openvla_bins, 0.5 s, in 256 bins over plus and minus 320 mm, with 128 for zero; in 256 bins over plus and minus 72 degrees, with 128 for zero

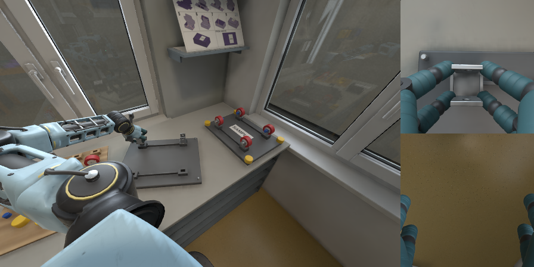R 328 674 276, 0 75 66, 57 -54 62, 112, tips 19 -66 131, 19 66 131, -19 66 131, -19 -66 131. L -337 22 739, -5 31 95, 100 -6 7, 23, tips 19 19 130, 19 -20 131, -19 -20 130, -19 19 130. Base. Head 44 41. Camera 1260, 0 -76 -65

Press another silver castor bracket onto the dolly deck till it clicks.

128 128 128 128 128 128 255 128 128 128 128 128 128 128 128 128 128 128 128 128 136 135 128 128 128 19 128 128 128 128 128 128 128 128 128 128 128 128 128 128 128 128 128
